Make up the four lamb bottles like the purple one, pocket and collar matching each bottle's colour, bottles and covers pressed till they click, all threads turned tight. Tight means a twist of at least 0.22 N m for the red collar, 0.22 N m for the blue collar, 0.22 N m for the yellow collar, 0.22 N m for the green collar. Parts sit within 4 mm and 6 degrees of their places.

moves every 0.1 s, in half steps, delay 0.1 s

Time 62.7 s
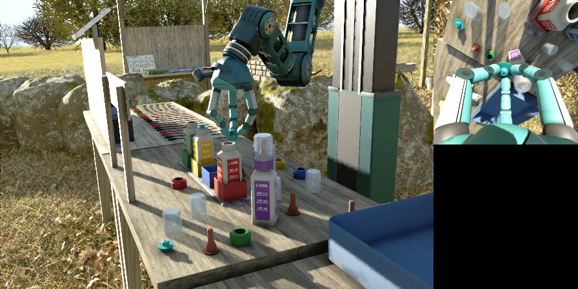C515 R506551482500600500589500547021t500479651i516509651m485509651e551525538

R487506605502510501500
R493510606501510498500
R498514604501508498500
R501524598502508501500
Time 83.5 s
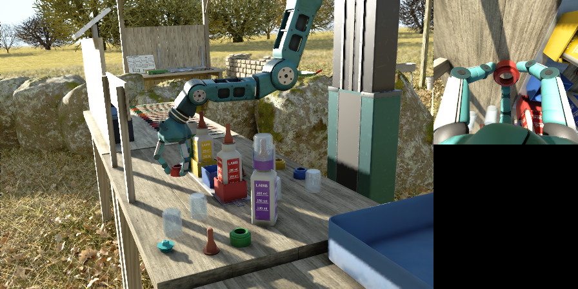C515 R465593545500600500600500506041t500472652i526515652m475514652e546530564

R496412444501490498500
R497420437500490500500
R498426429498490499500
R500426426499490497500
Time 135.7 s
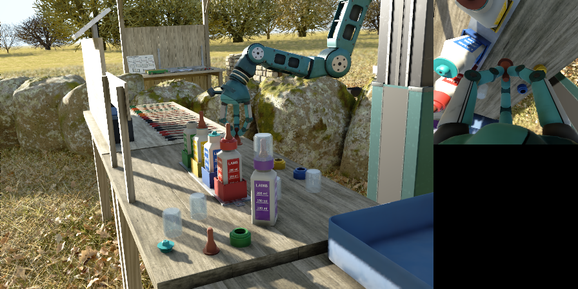C515 R511570564500600500589500545008t500487652i511506652m489506652e590525584

R453422453500490500500m508495496
R448442449501490498500
R448468449499490497500
R459498460498492499500
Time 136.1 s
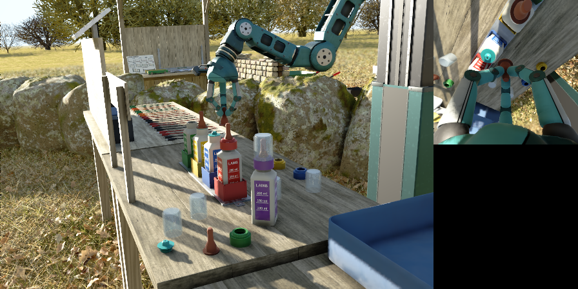C515 R501554554500600501585500552008t500488652i510506652m489506652e576518579

R473518473499492502500
R489516486
R497506497
hold
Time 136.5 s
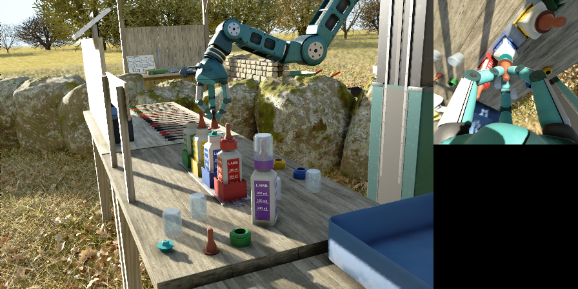C515 R494555548501600501583499556008t500488652i510506652m490506652e570514575

hold
R499508502
R499516502
R501518503
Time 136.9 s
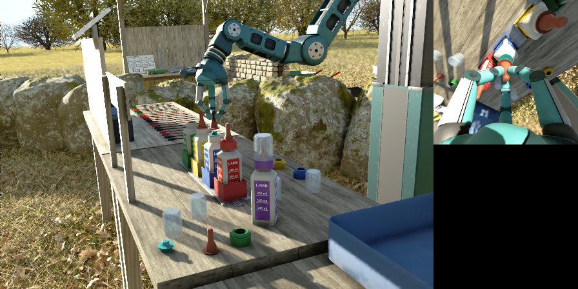C515 R494556548500600500583500556007t500488652i510506652m490506652e570514576

R502518501
R500514500
R502512501
R500508500
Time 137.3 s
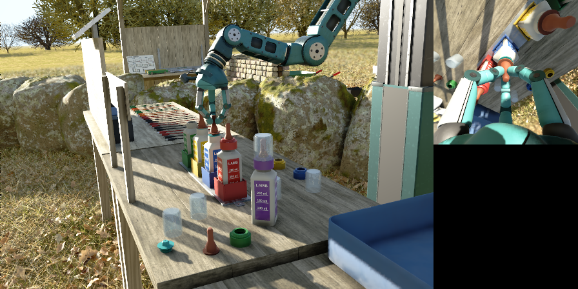C515 R494559548500600500583500556007t500488652i510506651m490506652e571514576

hold
hold
hold
Rt500505498i495496497m506496497
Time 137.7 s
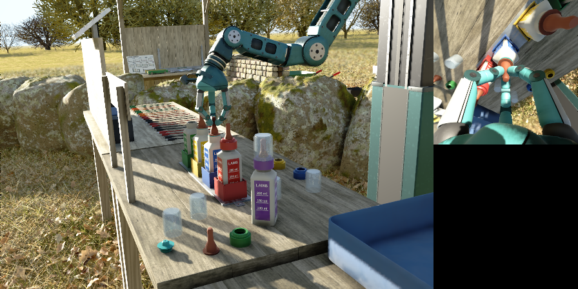C515 R494560548500600500583500556008t500488652i510506651m490506652e571515576

R500500500t500502499i498499499m502499499
R500498500t500499500i501500500m499500500
R500496500t500499500i501501500m499501500
R498480499t500498500i501501500m498501500
R498462499t500498500i502501500m498501500
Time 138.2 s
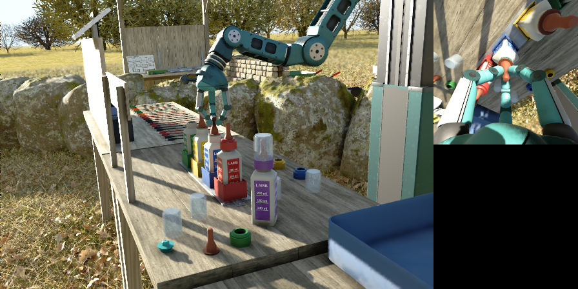C515 R494560548500600500583500556011t500486652i512507652m488507652e571515576

R508450501500496500500t500494500i505503500m495503500
R523452503500492500500t500489500i510506500m490506500
R543478506500486500500t500484500i514508500m486508500
R564508508501480498500t500482501i516509501m484509501
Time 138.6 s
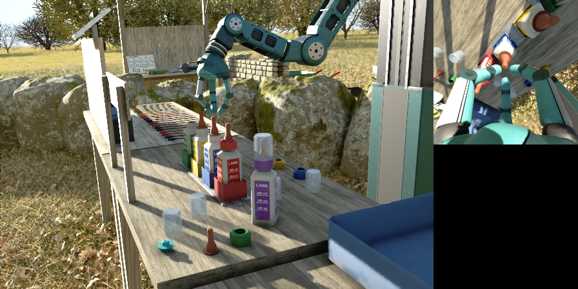C515 R496550548500600500581500559022t500480652i516509652m483510652e570514576

R578534510501478498500t500483501i516509501m484509501
R587550512498476499500t500489500
R588558512498474499500i507504500
R588558512501474498500
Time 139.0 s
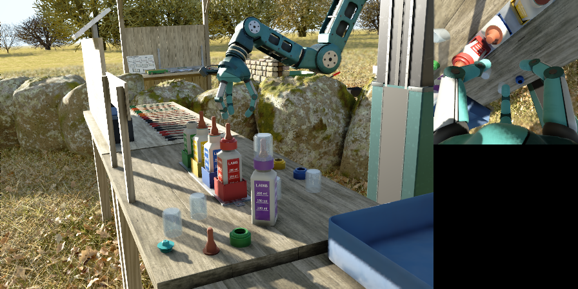C515 R512556550500600500570500571063t500459653i534520653m466520653e584522580

R589558511501474498500
R587558510500472500500
R585560511500472500500
R585562511501474498500
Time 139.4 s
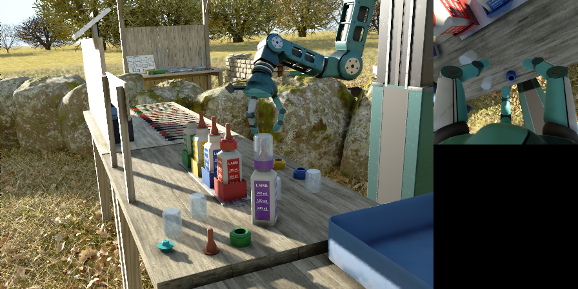C515 R532569553500600500554500584068t500458652i537521653m463521653e603528585

R584566513501474498500
R580566511498474499500
R574568510498474499500
R564570508500474500500
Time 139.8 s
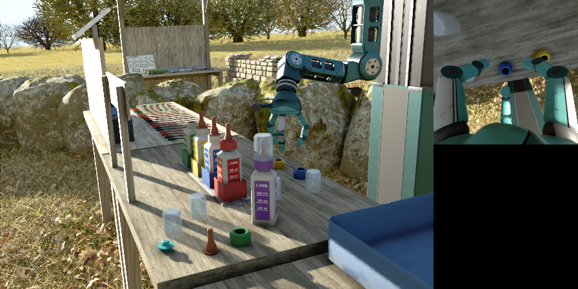C515 R550583555500600500536500593068t500458652i537521653m463521653e620529590

R541560505500480500500
R521546503500488500500
R508526501
hold
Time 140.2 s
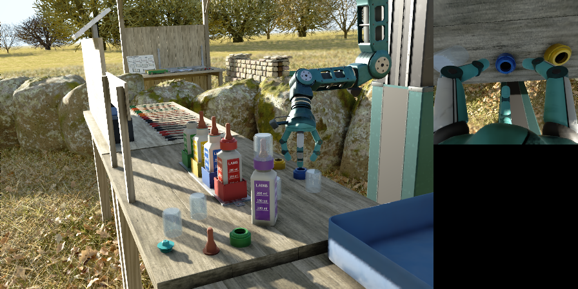C515 R560596556500600500521500598068t500458652i537521653m463521653e627529592

hold
hold
R497516501t500505500i496497500m505497500
R497534501
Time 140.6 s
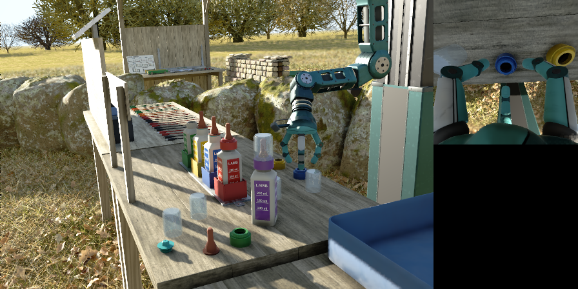C515 R561598556500600500521500598068t500458652i537521653m463521653e627529593

R500538500501500498500t500505500i495497500m505497500
R500532500t500505500i495497500m505497500
R498520499t500505500i495497500m505497500
R500510500t500505500i495497500m505497500
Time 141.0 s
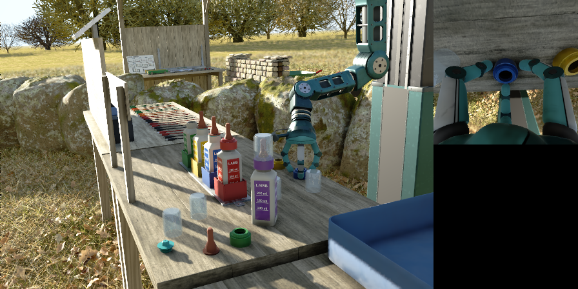C515 R560605557501600501521499598054t500465652i531518653m470517653e625529592

R500504500t500505500i495497500m505497500
Rt500505500i495497500m505497500
Rt500502500i495497500m502499500
R500498500t500504499i494497498m507496498
R496484500500498500500t500512495i485491493m516491492
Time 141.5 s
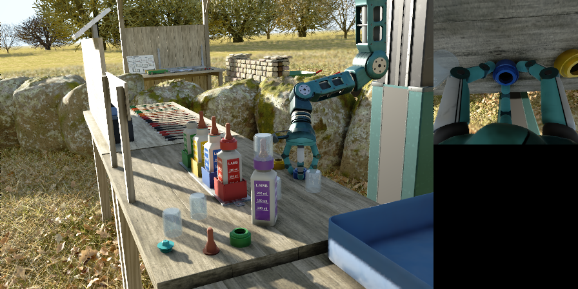C515 R560606557500600501521499598045t500469653i527515653m474515653e624529592

R489468500t500519492i477487488m525486487
R471450496500498500500t500520491i476486487m525485486
R450436494500496500500t500519492m524486487
R438430492500496500500
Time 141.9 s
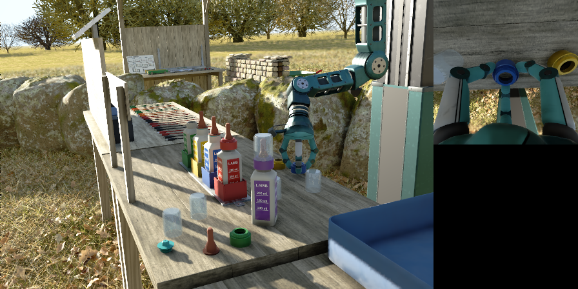C515 R559601556500600500520499598041t500470652i525515652m476514652e623529591

R432430492500496500500
R430430491500494500500
R428432490
R426432490501496498500
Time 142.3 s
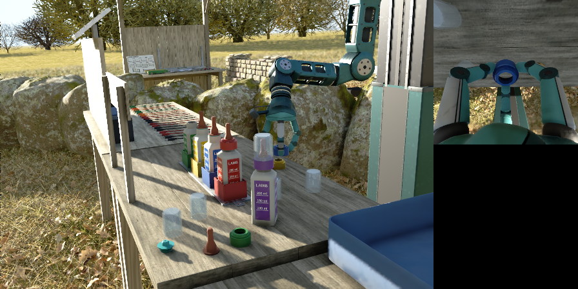C515 R543584555500600500516500599041t500471652i525515652m476514652e610529588

R429434488501494498500
R429436488500494500500
R427436488500494500500
R427436488500494500500
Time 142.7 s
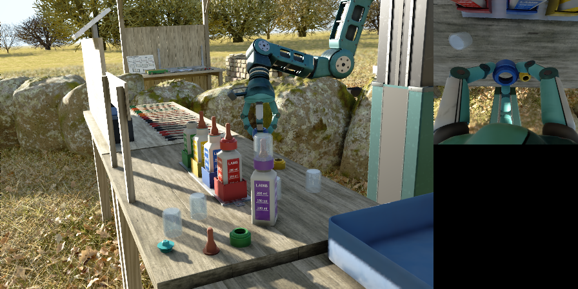C515 R527569552500600500512500599041t500471652i525515652m476514652e592525584

R427436488500496500500
R429438487500496500500
R434442486500494500500
R450456489
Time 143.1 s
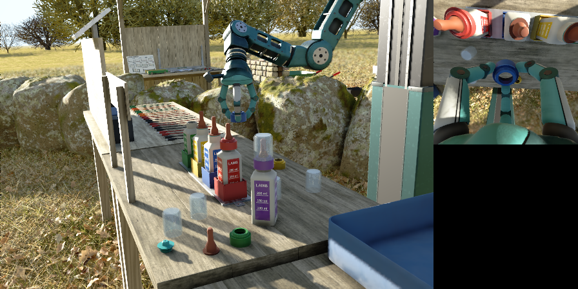C515 R511555549501600501508499600041t500471652i525515652m476514652e573517580

R468472493499498502500
R485486495
hold
hold
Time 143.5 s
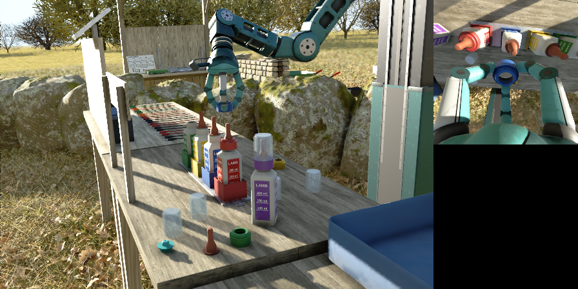C515 R502548548500600500506500600041t500471652i525515652m476514652e565511578

R502500501
hold
B497500500
R500500500 B494500499
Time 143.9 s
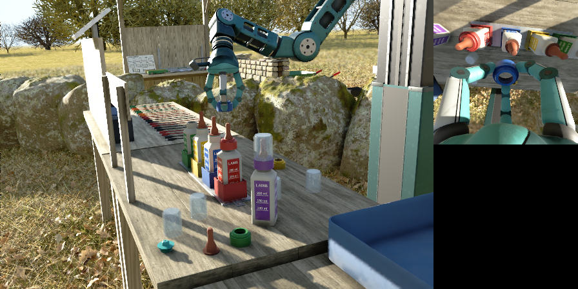C515 R503548548500600500506500600041t500471652i525515652m476514652e565511578

B495500499
hold
hold
hold
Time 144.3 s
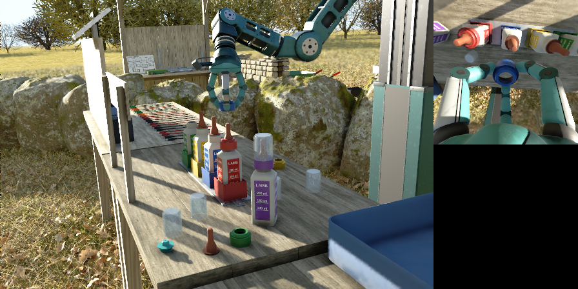C515 R505548549500600500506500600041t500471652i525515652m476514652e567511579

hold
hold
hold
R493496501
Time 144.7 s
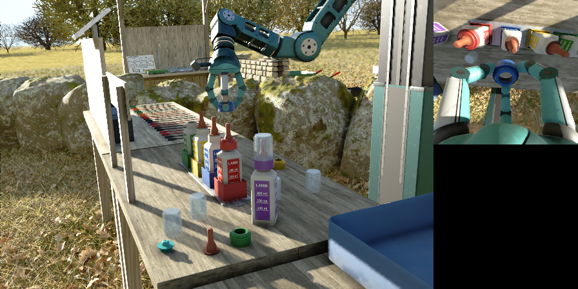C515 R504548548500600500506500600041t500471652i525515652m476514652e567511579

R478496499500498500500
R464498497500496500500
R456500496500496500500
R464506497
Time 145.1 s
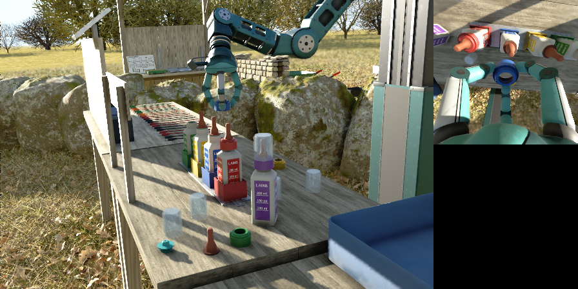C515 R500548548500600500505500600041t500471652i525515652m476514652e563508579

R480510500i477485487m523486488
R493506501499498502500i477485487m523486488
Ri477485487m523486488
Ri477485488m523486488
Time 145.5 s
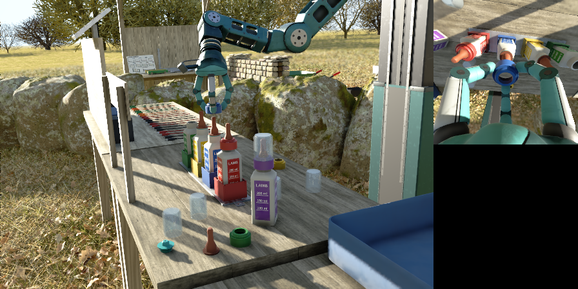C515 R494549548500600500503500600041t500471652i525515652m476514652e559504578

Ri477485488m523486488
R498504499i477485488m523486488
R496514498i477485488m523486488
R496526498i477485488m523486488
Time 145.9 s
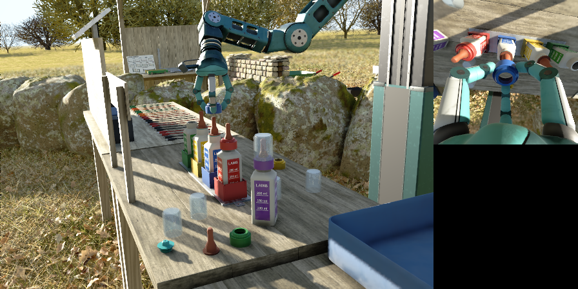C515 R494550548500600500503500600041t500471652i525515652m476514652e559504578

R498540499i477485488m523486488
R498552499i477485488m523486488
R500556500i477485488m523486488
R500552500i477485488m523486488
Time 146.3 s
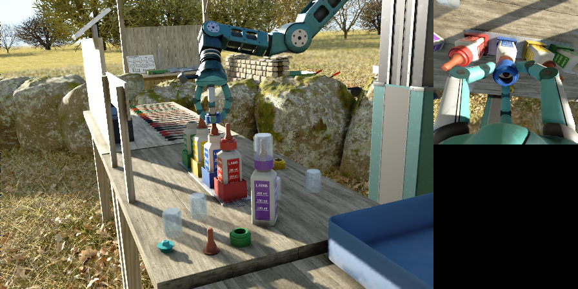C515 R494558548500600500503500600041t500471652i525515652m476514652e559504578

R500540500i477485488m523485488
R500526500i477485488m523485488
R500514500i477485488m523485488
R500508500500508500500i477485487m523485488
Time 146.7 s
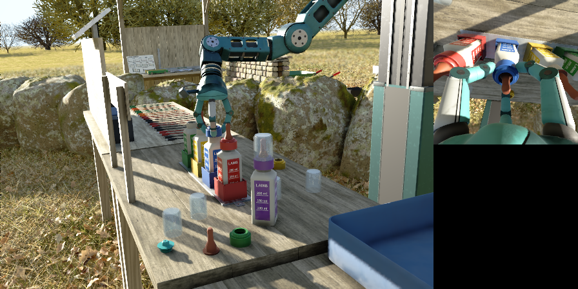C515 R494567548500600500503500600041t500471652i525515652m476514652e559504578

R500508500500540500500i477485488m522486489
R498506499500572500500i477485487m522486488
R499504497500588500500i477485488m523485488
R499504497500592500500i477485488m523485488
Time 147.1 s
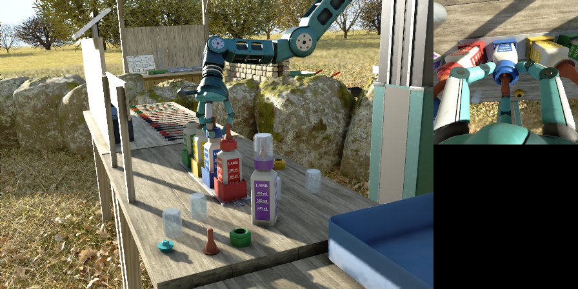C515 R494568548500600500531500595041t500471652i525515652m476514652e564508578

R498504499500594500500i477485488m523485488
R498502499501586503500i477485488m523485488
R499502497501554503500i477485488m523485488
Ri477485488m523485488
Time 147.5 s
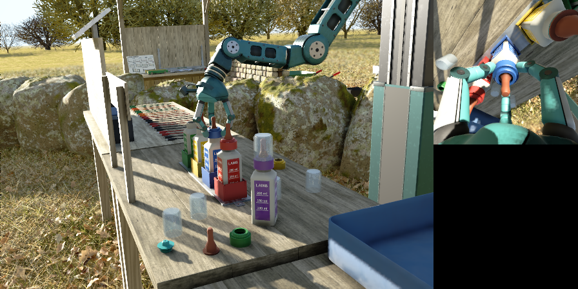C515 R494568548500600500583500555041t500471652i525515652m476514652e572514576

R498502499500504500500i477485488m523485489
Ri477485488m522485489
Rt500514495i482488492m517489492
Rt500505499i494496498m506496498
R498500499t500499500i501500500m499500500
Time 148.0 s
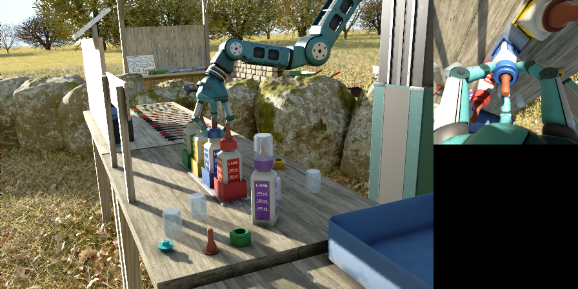C515 R494568548500600500588500548042t500470652i526515652m475514652e572514576

Rt500499500
R498498499501498498500t500498500i501501500m499501500
R498498499506482492500t500498500i501501500m499501500
R496500498511462485500t500494500i504503500m494503500
R497500497514432482500i505503500
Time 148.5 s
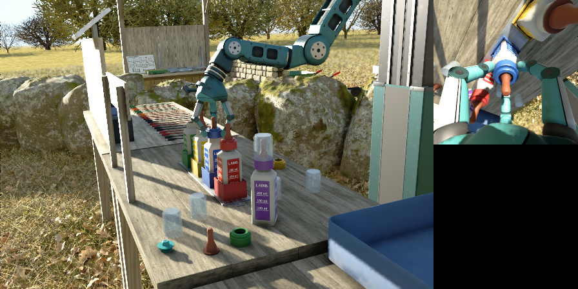C515 R494568548502600502585497552047t500468652i528516652m473516653e570513575

R500500496518406484500t500497500i504502500
R500500496519394486500t500499500
R502500496519392491500
R503500497512392497500
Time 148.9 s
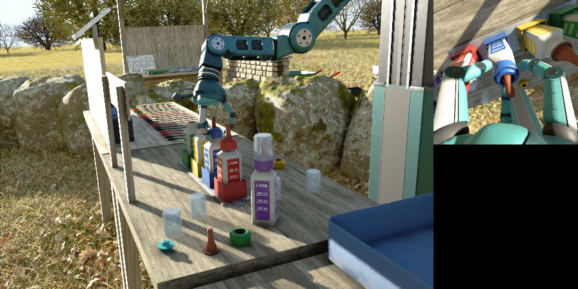C515 R494568548507598520535479591057t500463652i532519652m468518653e559502572

R504500500504392500500
R503498503500392500500
R500498504498392499500
R500500504498392499500
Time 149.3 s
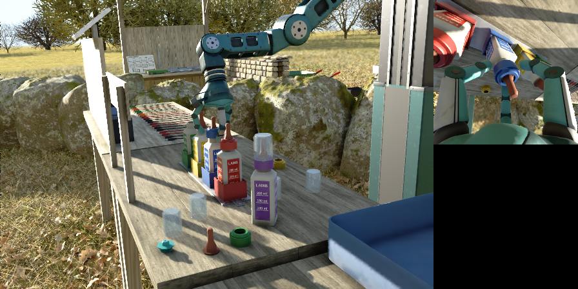C515 R494568547488596524457473586058t500463652i532519652m468519653e555498569

R501502503500392500500
R502500501500392500500
R502498501501392498500
R501498503501392498500
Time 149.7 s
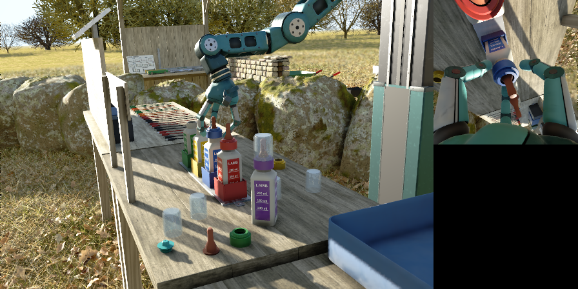C515 R494568548475596507408474527058t500463652i532519652m468519653e554496569

R498500504500392500500
R498502504500392500500
R497500501500392500500
R498500499500392500500
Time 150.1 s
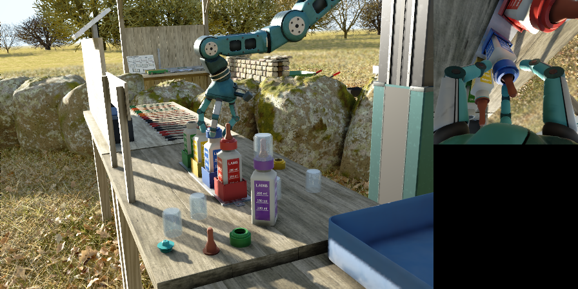C515 R494568548477597487417474451058t500463652i532519652m468519653e554495568

R498500499502392501500
R498500499502392501500
R498500499500392500500
R498500499501392498500
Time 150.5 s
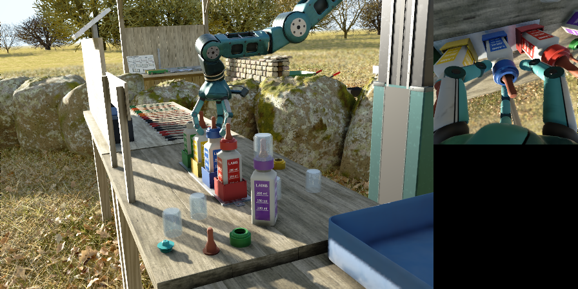C515 R494568548494597475480474406058t500463652i532519652m468519653e555497568

R496500498500392500500
R496500498500392500500
R498500499500392500500
R499500497500392500500
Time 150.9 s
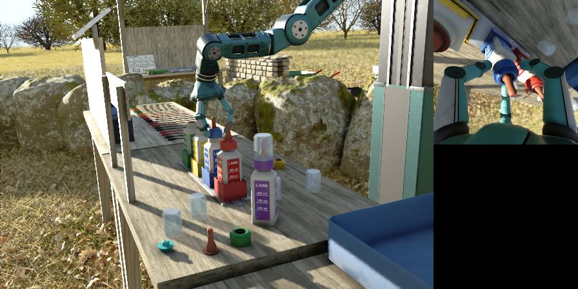C515 R493568548515597479556474421058t500463652i532519652m468519653e556498568

R499500497500392500500
R499500497499392502500
R499500497499400502500
R500500500500438500500
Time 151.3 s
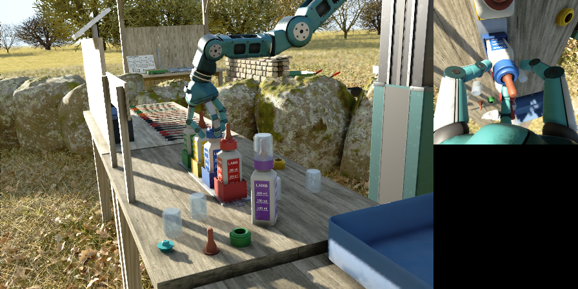C515 R493568548526597497596474488058t500463652i532519652m468519653e557500569

hold
hold
hold
R502500501500498500500t500505500i495497500m505497500
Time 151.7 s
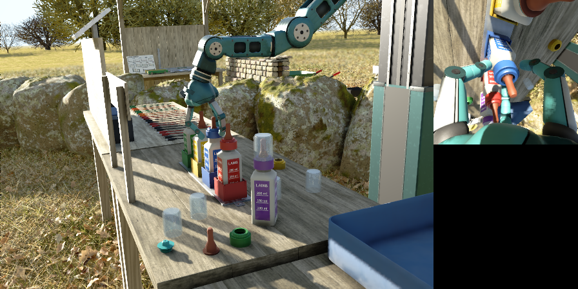C515 R493568548526597504596474514058t500463652i532519652m468519653e557500569

R503500499500496500500t500511500i490494500m509495500
R501500498500496500500t500504499i494496498m506496498
R500500500500500500500t500499500i499499500m501499500
R500500500500522500500t500505498i494496498m506497498
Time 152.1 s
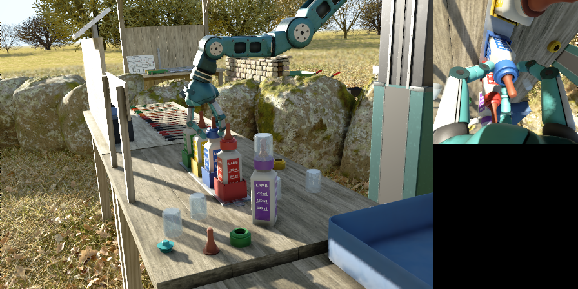C515 R493568548526597505595474516046t500468652i527516652m473515652e558500569

R499500502500552500500t500514496i484491494m515491494
R501500503500582500500t500521493i476486489m524486489
R501500503500604500500t500521492i475485487m524486487
R503500503500614500500m524486488
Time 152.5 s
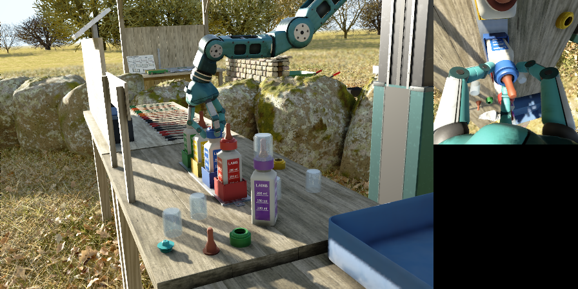C515 R493568548525597492592474471042t500470652i526515652m475514652e558500569

R503498503500616500500
R504500502500616500500
R504500502500616500500i476486488
R504498500498616499500
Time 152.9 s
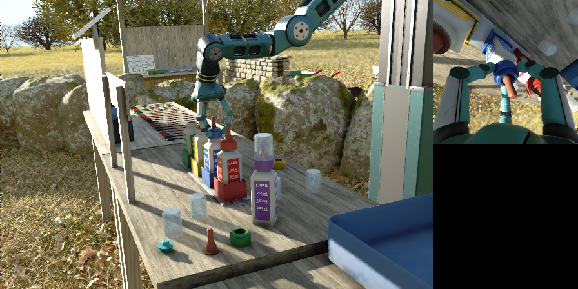C515 R494568548509597476537475411042t500470652i526515652m475514652e557499568

R504500500498616499500
R505500498498614499500
R503500497498616499500
R503500497498616499500
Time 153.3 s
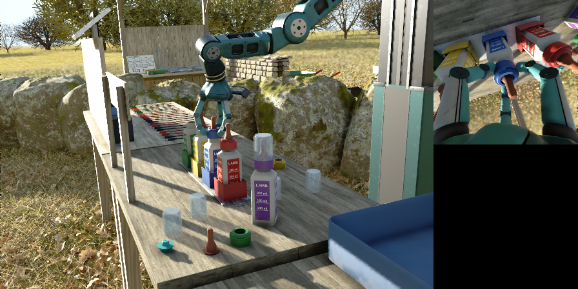C515 R494568548487597478454474415042t500470652i526515652m475514652e555497568

R502500495500614500500
R502500495500614500500
R500500496499616502500
R500500496499616502500
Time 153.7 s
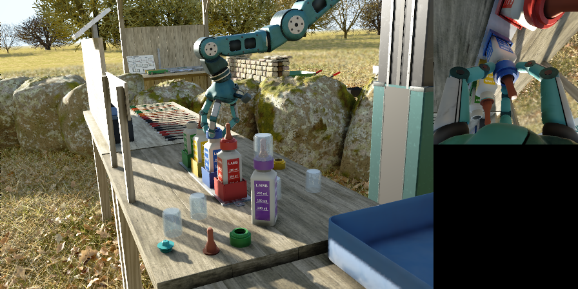C515 R494568548475597496405474481042t500470652i526515652m475514652e553495568

R498500495499614502500
R498500495499616502500
R497500497499616502500
R497500497499616502500
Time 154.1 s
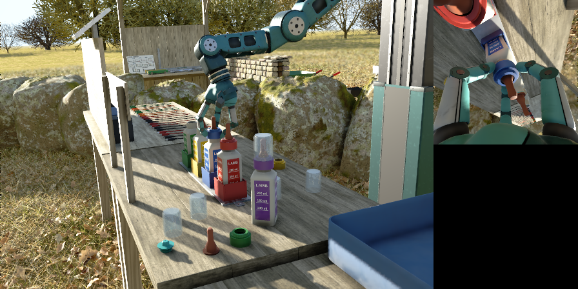C515 R494568548480597517425474560042t500470652i526515652m475514652e554495569

R496500498499616502500
R496500498501616503500
R496500498501616503500
R496500500502616501500
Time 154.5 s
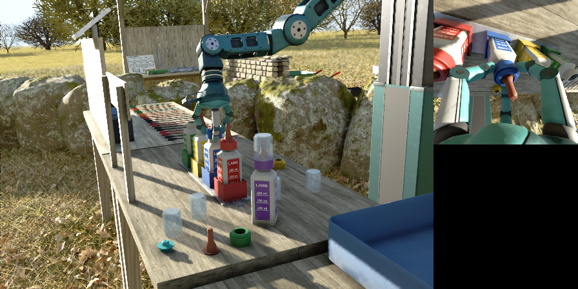C515 R494569548500596526499474596042t500470652i526515652m475514652e555498570

R495500502500614500500
R497500503502614501500
R497500503502608501500
R497500501502566501500
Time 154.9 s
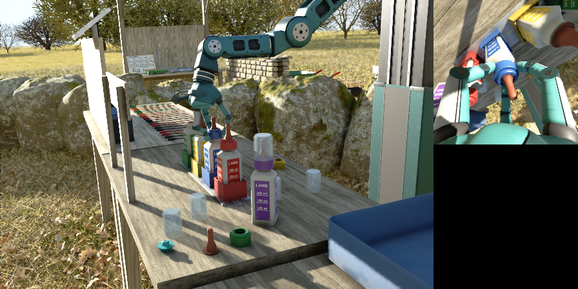C515 R494569548520596517573474563042t500470652i526515652m475514652e557500570

R498500499502522501500
hold
R500500500500500500500
hold
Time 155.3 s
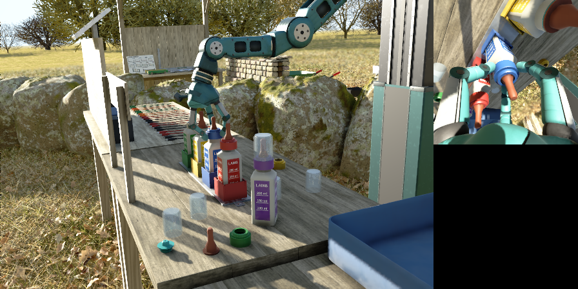C515 R493569548522597513584475547042t500470652i526515652m475514652e557500569

hold
R500500500501500498500t500515495i481489492m519490492
R500500500501502498500t500505499i493496498m507496498
R500500500501504498500t500499500i501500500m499500500
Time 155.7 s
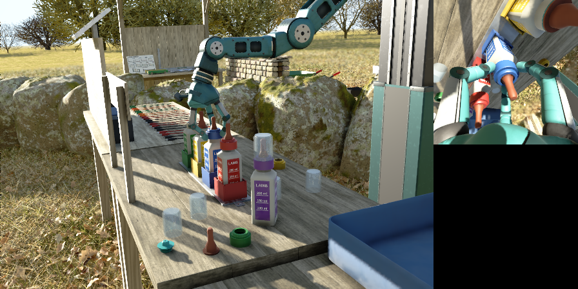C515 R493569548522597512585475546042t500470652i526515652m475514652e558501570

R500500500501500498500t500499500
R501500498501476498500t500498500i501501500m499501500
R501500498501448498500t500498500i501501500m499501500
R503500497501418498500t500495500i504502500m495503500
